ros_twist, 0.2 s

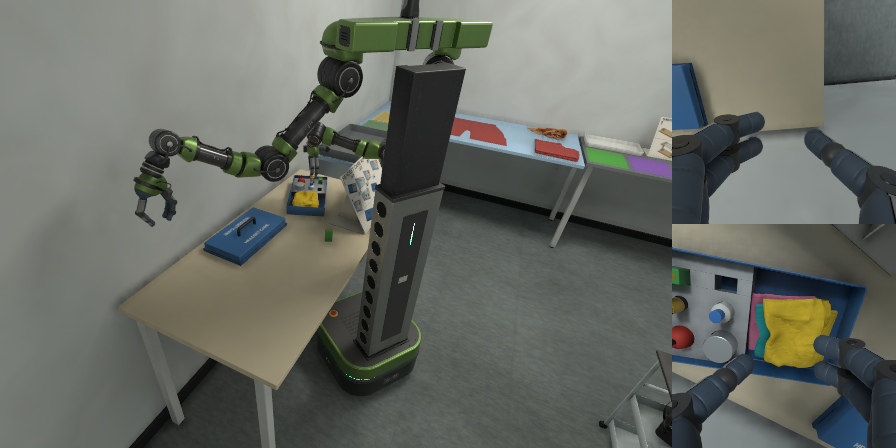R 449 134 194, 0 0 -100, -97 26 0, 48, tips 0 -33 145, 12 32 146, -12 32 146. L 24 871 364, 0 0 -100, -42 91 0, 33, tips 0 25 146, 12 -24 146, -12 -25 147. Base. Camera -1053 897 1014, 71 -43 -56, -49 -87 6

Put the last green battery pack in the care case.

right_twist: {linear: {x: -0.148, y: 0.129, z: 0.019}, angular: {x: 0.02, y: 0.01, z: 0.36}}
right_gripper: {position: 0.048}
right_thumb: {thumb_x: 0.000, thumb_y: 0.000, thumb_z: 0.000}
right_index: {index_x: 0.000, index_y: 0.000, index_z: 0.000}
right_middle: {middle_x: 0.000, middle_y: 0.000, middle_z: 0.000}
left_twist: {linear: {x: 0.000, y: 0.000, z: 0.000}, angular: {x: 0.00, y: 0.00, z: 0.00}}
left_gripper: {position: 0.032}
left_thumb: {thumb_x: 0.000, thumb_y: 0.000, thumb_z: 0.000}
left_index: {index_x: 0.000, index_y: 0.000, index_z: 0.000}
left_middle: {middle_x: 0.000, middle_y: 0.000, middle_z: 0.000}
cmd_vel: {linear: {x: 0.000, y: 0.000}, angular: {z: 0.00}}
